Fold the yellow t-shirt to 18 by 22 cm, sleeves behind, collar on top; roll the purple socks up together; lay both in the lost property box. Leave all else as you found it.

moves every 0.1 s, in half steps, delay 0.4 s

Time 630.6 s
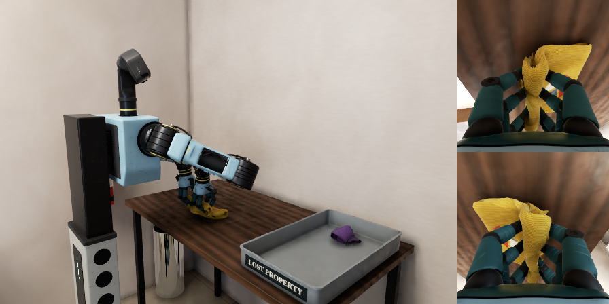C511 R473627578500598518424512436007t519487629i519510628m481509629r481488629e511568502 L457627596518598497576488564009t518513630i519488629m481489629r481512630e387574645

R515458513 L516458512
R517458514 L517458514499500502500
R521458516499500502500 L519458515
R521460516 L520460518498500503500
R524462518499500502500 L524462518
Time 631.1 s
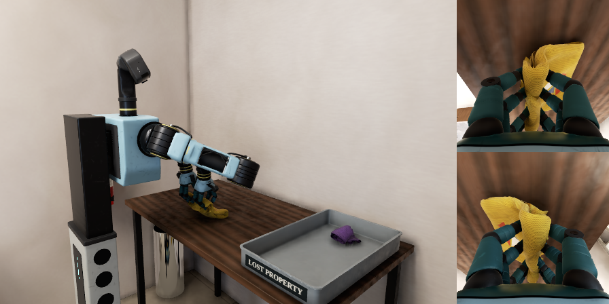C511 R474623579499598518424511437007t519487629i519510628m481509629r481488629e512566502 L459623598518598497576488564009t518513630i519488629m481489629r481512630e388572646

R523464520497500501500 L526464519498500503500
R525464521496500502500 L526464519
R525464521 L525462521499500502500
R524464518499500502500 L523462520499500502500
R524462518499500502500 L522460517499500502500
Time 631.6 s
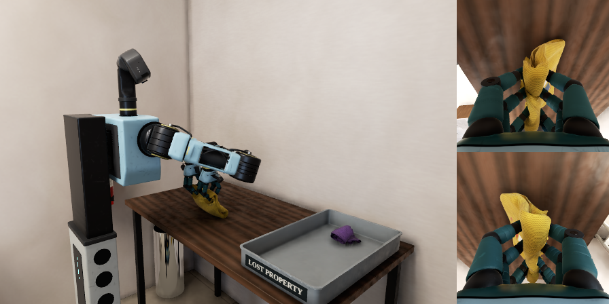C511 R479614583498598517423510436007t519487629i519510629m481509629r481488629e513562504 L463614602516599496576490564009t518513630i519488629m481489629r481512630e391568647

R523460516 L522460515
R522458515 L522460515
R523458513500500500500 L523460513499500502500
R522458510 L522458510
R523458508500500500500 L523458508
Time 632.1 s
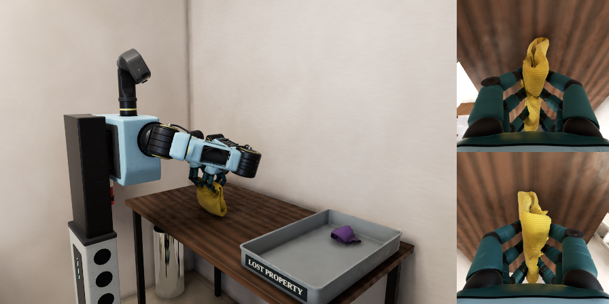C511 R485607588496599515423507436007t519487629i519511629m481510629r481488629e514559508 L469606606514599494576493564009t518513630i519488629m481489629r481512630e396565647

R523458504 L522458506
R524458498 L523458499
R526460491 L525460493501500498500
R527462488 L526462487
R530464483 L528464484
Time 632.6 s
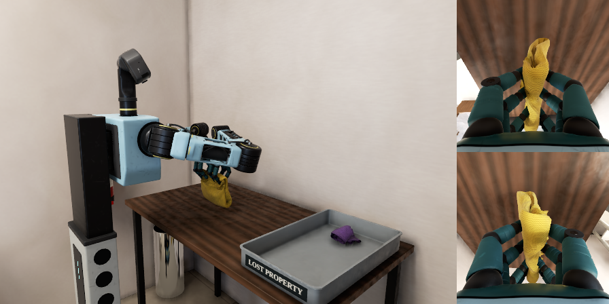C511 R490598591495599515423506436007t519487629i519511629m481510629r481488629e515555510 L474598609513599494576494564009t518513630i519488629m481489629r481512630e401561647

R530468480501500498500 L530468480501500498500
R530472476 L532470477
R531476474501500498500 L531476474
R535480471501500498500 L532480472502500497500
R535484471 L535486471
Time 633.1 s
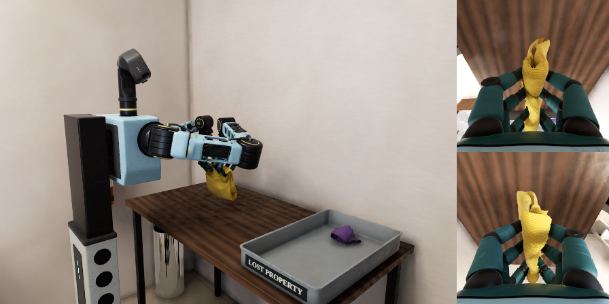C511 R496589589495599515423506436007t519487629i519511629m481510629r481488629e516551508 L480589608513599494576494564009t518513630i519488629m481489629r481512630e407556644

R536488470501500498500 L536488470
R534490469 L534490469501500498500
R534492469502500497500e502490464 L534490469502500497500
R535492467 L532492468
R533492466 L532492468
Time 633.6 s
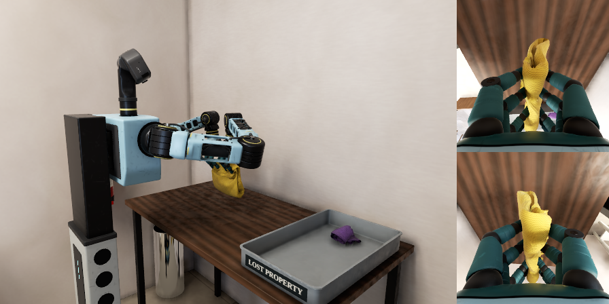C511 R504584584496599516423507436007t519487629i519511629m481510629r481488629e517549502 L488584603514599495576492564009t518513630i519488629m481489629r481512630e415553640

R533494466 L533494466
R532494468499500497500 L533494466502500497500
R533496466 L531496465
R529496466 L529496466
R523498472501500498500 L522496473
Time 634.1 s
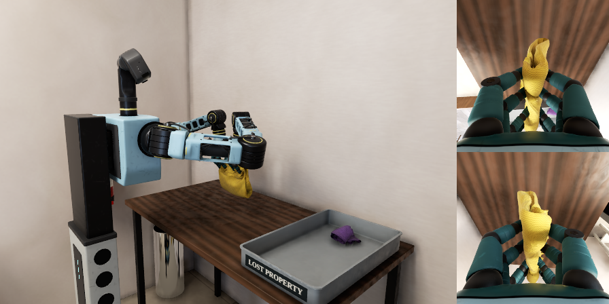C511 R512583577497598517424509436007t519487629i519511629m481510629r481488629e517547494 L496582596515599495576491564009t518513630i519488629m481489629r481512630e423550633

R515498478 L514498480
R506498490 L506498490
R500498496 L500498496501500498500
hold
hold
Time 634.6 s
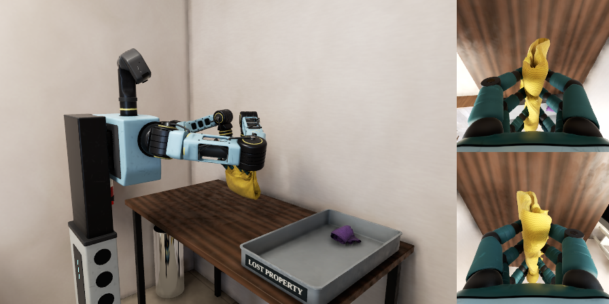C511 R519582570498598517424510436007t519487629i519511629m481509629r481488629e517547487 L504582589516599496576490564009t518513630i519488629m481489629r481512630e429548626

hold
hold
hold
R495498502 L495498502
hold
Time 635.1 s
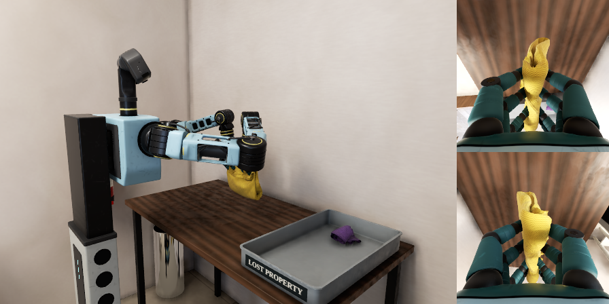C511 R521582569498598517424510436007t519487629i519511629m481509629r481488629e516547485 L505582587517599497576489564009t518513630i519488629m481489629r481512630e430547624

hold
hold
hold
hold
B500498500
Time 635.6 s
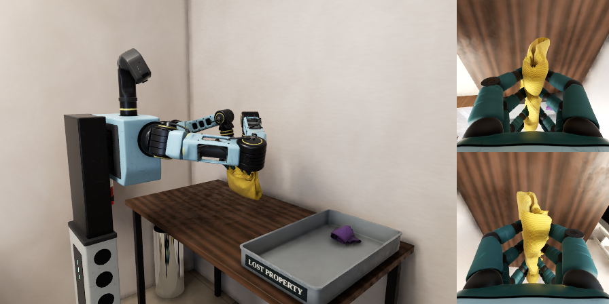C511 R520582569499598517424510436007t519487629i519511629m481509629r481488629e516547485 L505582588517599497576489564009t518513630i519488629m481489629r481512630e430547625

B500493500
R498498499 B500486500
B500478500
B500470500
B500463500
B500456500
B500451500
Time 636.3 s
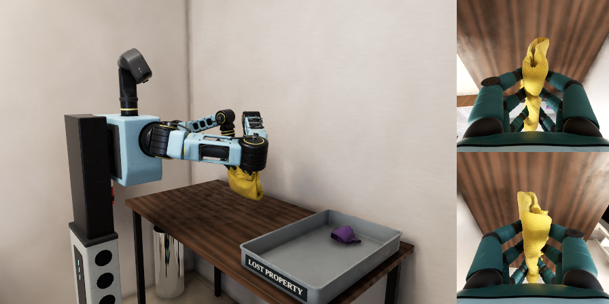C511 R522582566499599517424510436007t519487629i519511629m481509629r481488629e518547483 L507582585517598496576489564009t518513630i519488629m481489629r481512630e432547622

B500447500
B500443500
B500440500
B500439499
B500438499
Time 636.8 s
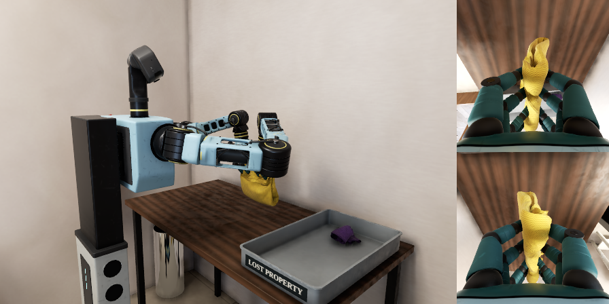C511 R537582549499598517424510436007t519487629i519511629m481509629r481488629e532547467 L522582567517598497576489564009t518513630i519488629m481489629r481512630e445547606

B500438500
B500439500
B500441500
B500444500
B500448500
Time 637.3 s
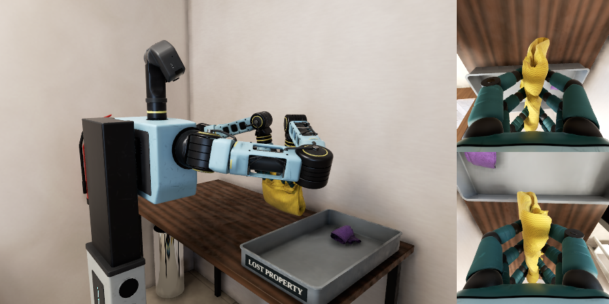C511 R558582523499598517424510436007t519487629i519511629m481509629r481488629e552547442 L543582542517599497576489564009t518513630i519488629m481489629r481512630e466547582

B500454500
B500459500
B500466500
B500473500
B500480499
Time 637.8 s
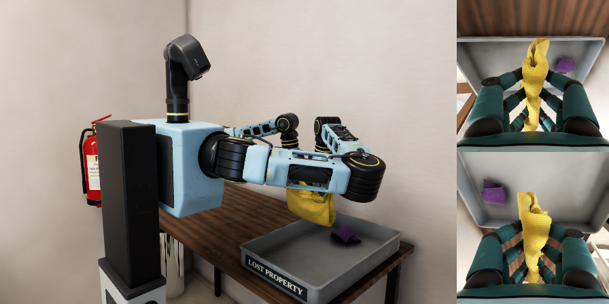C511 R578582500498598518424510436007t519487629i519511629m481509629r481488629e572547418 L562582518517599497576489564009t518513630i519488629m481489629r481512630e486547558

B500487500
hold
hold
hold
hold
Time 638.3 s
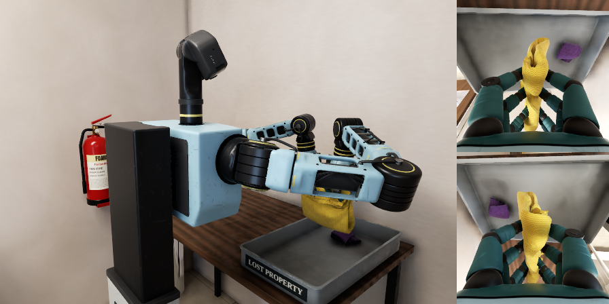C511 R588582488498598517423510436007t519487629i519511629m481509629r481488629e583547405 L572582507517599497576489564009t518513630i519488629m481489629r481512630e497548545

hold
hold
hold
hold
L496500502
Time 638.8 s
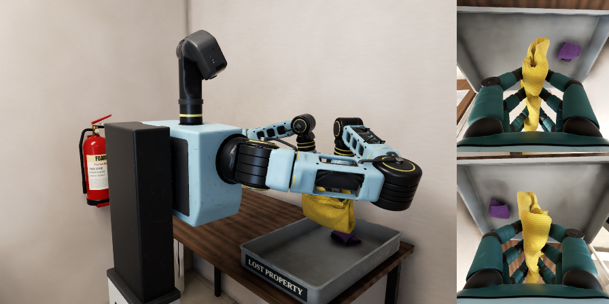C511 R587582488499598517424510436007t519487629i519511629m481509629r481488629e584547404 L572582507517598497576489564009t518513630i519488629m481489629r481512630e498547544

R499504502 L499504502
R504510505 L502510504
R508520507 L507520508
R509526512501500498500 L509528512
R509530512 L509532512501500498500
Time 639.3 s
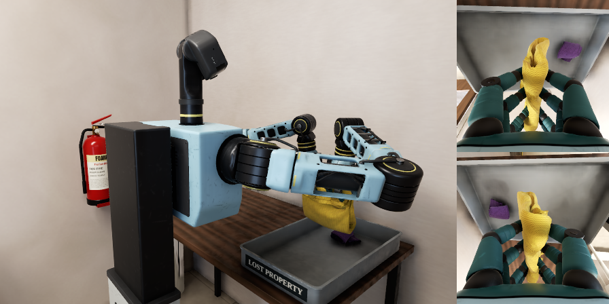C511 R588582488499598517424510436007t519487629i519511629m481509629r481488629e584547404 L572582507517599497576489564009t518513630i519488629m481489629r481512630e498547544

R509532512 L509534512
R507534508502500497500 L506534510
R505534507 L505536507499500497500
R502534504 L502536505
R501536503 L498538503
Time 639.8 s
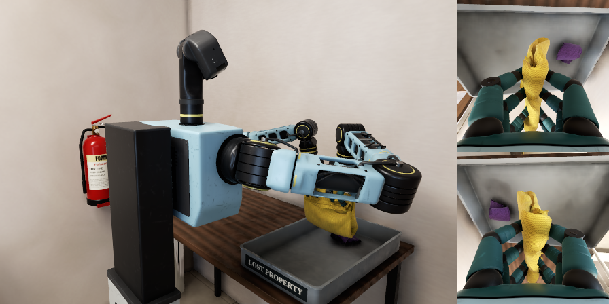C511 R590587490499598518424510436007t519487629i519511629m481509629r481488629e584549405 L575587508517599497576489564009t518513630i519488629m481489629r481512630e498549543

R497538501 L496538502501502498500
R497538498 L496538500
R495538497 L495536497
R495536497 L493536496
R493536496 L491538495
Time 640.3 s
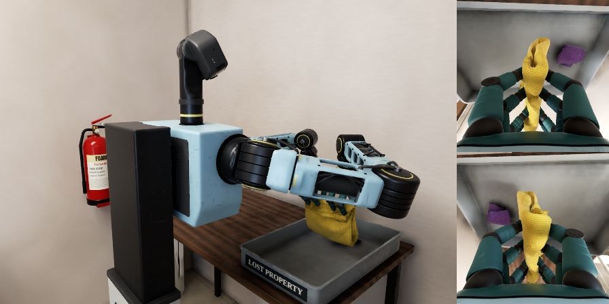C511 R592595491500598518424512436007t519487629i519511629m481509629r481488629e583551406 L576596510518598497576488564009t518513630i519488629m481489629r481512630e497553543

R490536494497500501500 L489536496499500502500
R484532488496500502500 L484532491496500502500
R478526485495500504500 L478528485495500504500
R474522481495500504500 L473522482495500504500
R472518480495500504500 L470520481497500505500
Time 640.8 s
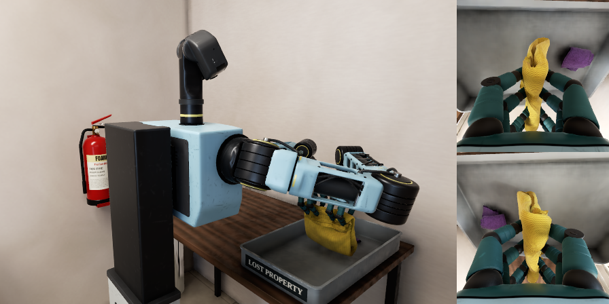C511 R591604491500598518424512436007t519487629i519511629m481509629r481488629e582554405 L575604509518598497576488563009t518513630i519488629m481489629r481512630e496557543

R471520479495500504500 L470520481496500507500
R472520480496500507500 L472520480494500506500
R474522481493500508500 L474522481493500508500
R474522481492500509500 L474522481492500509500
R474524481492500509500m500481490 L474524481492500509500
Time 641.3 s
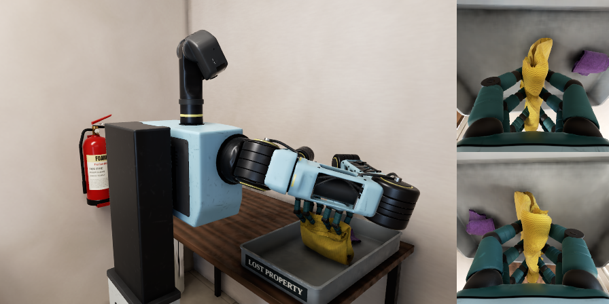C511 R586610487497599515423507436007t519487629i519511629m481509629r481488629e582556402 L571610506515599494577492564009t518513630i519488629m481489629r481512630e494560544

R476524482492500509500 L476524482492500509500t500487494
R475524483492500509500 L475526483492500509500m500520490
R475526483492500509500i500482491 L475526483492500509500
R475526483491500511500 L475526483491500511500
R478526483491500511500 L477526484491500511500
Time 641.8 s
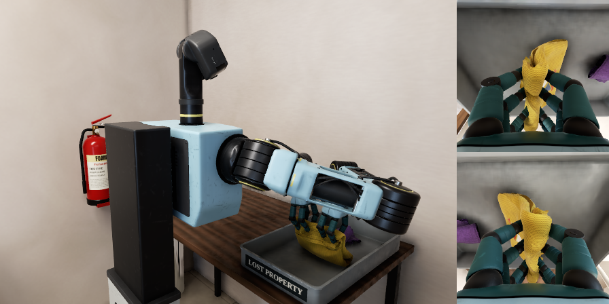C511 R581615482491599510423500436007t519487629i519511629m481510629r481488629e581558400 L566615501509599489577500564009t518513630i519487629m481489629r481512630e493564543

R479524484491500511500r500519491 L478524485491500511500
R479524484490500510500 L478524485491500511500
R480524486490500510500 L478524485490500510500
R480524486490500510500e501504510 L480524486490500510500t500487495
R482524487491500511500 L482524487491500511500i500520490
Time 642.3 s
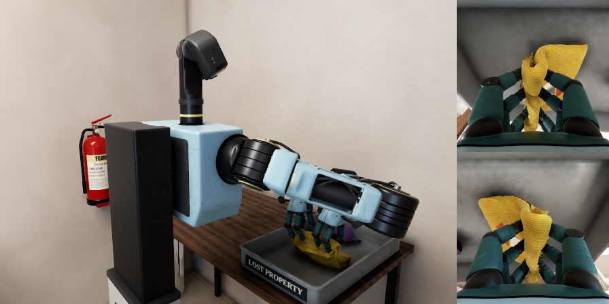C511 R576621478483598504424490436007t519487629i519511629m481510629r481488629e580560400 L561621497501599483576510564009t518512629i519487630m481489630r481512629e492567542

R484522488491500511500 L482524487491500511500
R487518490492500509500 L484518491492500509500
R488514493 L488514493494500506500
hold
R494502499499500502500
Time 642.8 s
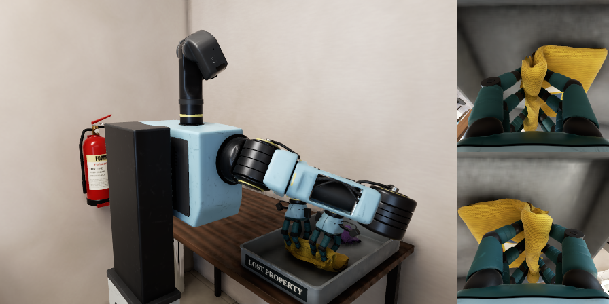C511 R572627475475597497425479438007t519488629i519511629m481510630r481488629e580561401 L557627494493597476575521563009t518512629i519487630m481489630r481511629e491571541

hold
hold
hold
hold
hold
